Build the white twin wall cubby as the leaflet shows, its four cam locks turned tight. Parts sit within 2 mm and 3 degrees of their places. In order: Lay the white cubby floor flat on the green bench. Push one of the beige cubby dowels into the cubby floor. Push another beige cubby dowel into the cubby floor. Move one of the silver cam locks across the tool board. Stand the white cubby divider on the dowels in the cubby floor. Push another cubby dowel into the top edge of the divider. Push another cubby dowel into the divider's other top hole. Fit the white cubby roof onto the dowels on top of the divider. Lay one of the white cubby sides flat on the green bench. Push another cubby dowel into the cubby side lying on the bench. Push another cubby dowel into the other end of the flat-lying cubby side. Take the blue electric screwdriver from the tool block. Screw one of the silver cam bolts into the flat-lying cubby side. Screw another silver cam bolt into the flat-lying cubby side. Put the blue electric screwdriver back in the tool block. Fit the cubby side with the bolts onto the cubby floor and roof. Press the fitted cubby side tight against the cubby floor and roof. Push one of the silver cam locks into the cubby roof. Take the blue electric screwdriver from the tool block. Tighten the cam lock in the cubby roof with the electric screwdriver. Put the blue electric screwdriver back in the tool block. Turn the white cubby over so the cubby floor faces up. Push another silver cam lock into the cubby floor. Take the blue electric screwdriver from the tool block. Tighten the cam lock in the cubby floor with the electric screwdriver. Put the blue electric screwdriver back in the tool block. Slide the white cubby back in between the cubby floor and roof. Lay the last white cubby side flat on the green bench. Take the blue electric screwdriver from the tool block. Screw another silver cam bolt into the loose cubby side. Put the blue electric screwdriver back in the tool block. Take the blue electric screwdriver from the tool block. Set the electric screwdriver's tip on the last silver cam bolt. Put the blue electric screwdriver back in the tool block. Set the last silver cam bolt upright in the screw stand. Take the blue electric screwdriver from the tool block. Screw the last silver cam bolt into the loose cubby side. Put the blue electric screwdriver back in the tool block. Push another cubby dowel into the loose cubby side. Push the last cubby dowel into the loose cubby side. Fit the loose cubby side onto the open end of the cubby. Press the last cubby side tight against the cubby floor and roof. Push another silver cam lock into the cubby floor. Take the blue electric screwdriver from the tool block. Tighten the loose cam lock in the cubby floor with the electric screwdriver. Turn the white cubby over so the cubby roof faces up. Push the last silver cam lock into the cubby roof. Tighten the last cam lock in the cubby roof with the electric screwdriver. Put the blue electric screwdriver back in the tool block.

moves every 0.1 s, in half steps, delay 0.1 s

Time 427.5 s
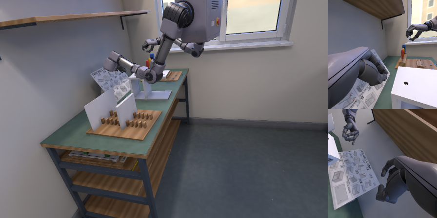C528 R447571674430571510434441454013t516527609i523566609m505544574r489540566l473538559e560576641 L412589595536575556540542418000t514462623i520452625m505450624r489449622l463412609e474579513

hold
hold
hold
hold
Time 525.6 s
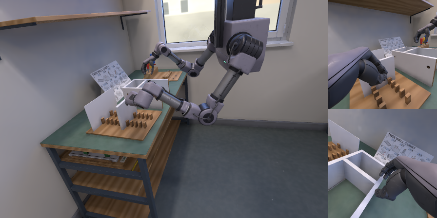C528 R453602595491597477401493513039t515520624i523574625m505574625r487574621l466575610e543610600 L449609486503575566575542449000t514462623i520452625m505450624r489449622l463412609e539616446

R452520411504506495500
R457518420504506495500 Li500497500
R469514439503504497500 Li500497500
R480508464502502496500 Li500497500
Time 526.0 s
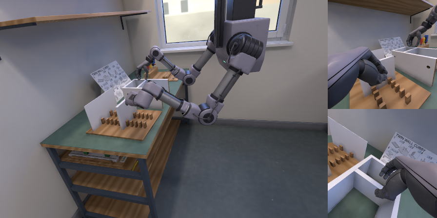C528 R445605578493598480401496516039t515520624i523574625m505574625r487574621l466575610e533611573 L449609486503575566575542449000t514462623i520452625m505450624r489449622l463412609e539616446

R492506484501502498500 Li500497500
R496502494 Li500498500
Li500498500
hold
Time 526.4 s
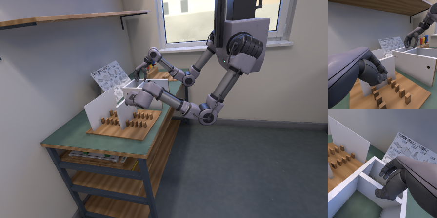C528 R443606576493598480402497517039t515520624i523574625m505574625r487574621l466575610e532611569 L449609486503575566575542449000t514462623i520452625m505450624r489449622l463412609e539616446

hold
R499526497 Li500497500
R498550490 Li500497500
R497562486 Li500497500
R495562485 Li500498500
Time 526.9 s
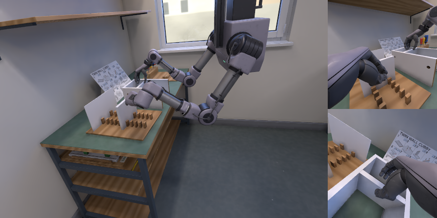C528 R443612575494598480402497517039t515520624i523574625m505574625r487574621l466575610e535614567 L449609486503575566575542449000t514462623i520452625m505450624r489449622l463412609e539616446

R496562488 Li500498500
R496556490
R499534493 Li500497500
R499512497 Li500497500
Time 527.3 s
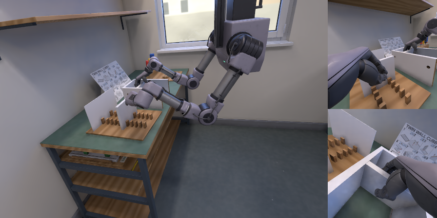C528 R442625572494598480401497517039t515520624i523574625m505574625r487574621l466575610e539617565 L449609486503575566575542449000t514462623i520452625m505450624r489449622l463412609e539616446

Li500497500
Li500497500
Rt500501500i500498500m500498500r500499500 Li500498500
Rt500504500i500495500m500495500r500496500l501497500 Li500498500
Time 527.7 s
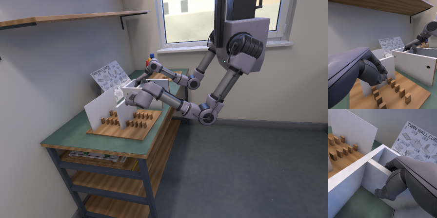C528 R442625572493598480402497517039t515520624i523574625m505574625r487574621l466575610e540617565 L449609486503575566575542449000t514462623i520452625m505450624r489449622l463412609e539616446

Rm500495500
R500500500t500504500i500495500m500495500r500496500l501497500
Rt500503500i500495500m500495500r500496500l501496500 Li500497500
Rt500503500i500495500m500495500r500496500l501496500 Li500497500
